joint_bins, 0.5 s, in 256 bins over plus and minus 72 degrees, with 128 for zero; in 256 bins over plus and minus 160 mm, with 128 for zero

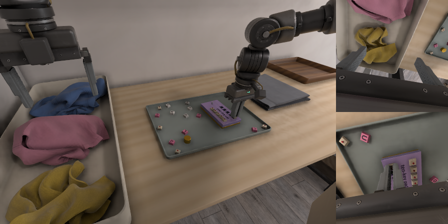R joints 104 80 -121 114 -73 -4 145, 361 -525 47, 0 1 -100, 39 92 1, 7. L joints 120 -11 -116 70 -70 39 150, 550 -35 252, 0 0 -100, -36 -93 0, 110. Torso joints 690. Camera 192 21 423, 56 -58 -59, -71 -70 1

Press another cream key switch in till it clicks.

123 126 127 125 133 127 126 19 128 127 127 125 128 129 127 255 127
